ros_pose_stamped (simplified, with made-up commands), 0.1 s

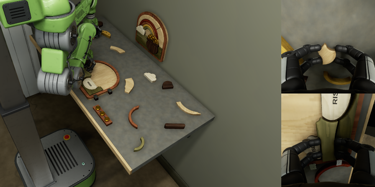R 285 74 19, -16 0 -99, -99 -1 16, 29, tips 18 -24 130, 18 21 130, -18 23 130, -18 -23 130. L 497 360 7, 0 0 -100, -99 16 0, 30, tips 18 23 131, 18 -23 131, -18 -23 131, -18 24 132. Base. Camera -167 -924 984, 47 51 -72, 80 -59 10
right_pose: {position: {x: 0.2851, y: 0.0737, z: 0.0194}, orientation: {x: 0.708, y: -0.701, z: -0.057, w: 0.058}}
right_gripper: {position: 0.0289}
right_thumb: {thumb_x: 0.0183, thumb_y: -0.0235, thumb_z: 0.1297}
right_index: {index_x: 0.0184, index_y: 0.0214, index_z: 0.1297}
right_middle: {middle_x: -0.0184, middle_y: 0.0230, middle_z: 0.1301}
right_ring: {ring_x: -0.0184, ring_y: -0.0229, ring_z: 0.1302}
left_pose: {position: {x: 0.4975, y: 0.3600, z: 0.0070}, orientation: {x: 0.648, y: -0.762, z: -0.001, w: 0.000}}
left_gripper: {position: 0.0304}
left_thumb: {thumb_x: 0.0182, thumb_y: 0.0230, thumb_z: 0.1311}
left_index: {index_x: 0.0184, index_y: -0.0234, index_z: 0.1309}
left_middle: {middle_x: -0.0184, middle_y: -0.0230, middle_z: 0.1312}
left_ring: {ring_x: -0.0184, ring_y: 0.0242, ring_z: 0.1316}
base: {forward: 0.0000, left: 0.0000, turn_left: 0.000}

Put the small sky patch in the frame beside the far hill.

right_pose: {position: {x: 0.2827, y: 0.0755, z: 0.0193}, orientation: {x: 0.711, y: -0.699, z: -0.057, w: 0.059}}
right_gripper: {position: 0.0143}
right_thumb: {thumb_x: 0.0183, thumb_y: -0.0190, thumb_z: 0.1275}
right_index: {index_x: 0.0184, index_y: 0.0125, index_z: 0.1257}
right_middle: {middle_x: -0.0184, middle_y: 0.0126, middle_z: 0.1258}
right_ring: {ring_x: -0.0184, ring_y: -0.0120, ring_z: 0.1255}
left_pose: {position: {x: 0.4972, y: 0.3600, z: 0.0063}, orientation: {x: 0.648, y: -0.762, z: -0.001, w: 0.001}}
left_gripper: {position: 0.0286}
left_thumb: {thumb_x: 0.0182, thumb_y: 0.0195, thumb_z: 0.1311}
left_index: {index_x: 0.0184, index_y: -0.0246, index_z: 0.1307}
left_middle: {middle_x: -0.0184, middle_y: -0.0233, middle_z: 0.1299}
left_ring: {ring_x: -0.0184, ring_y: 0.0232, ring_z: 0.1308}
base: {forward: 0.0002, left: 0.0000, turn_left: 0.000}
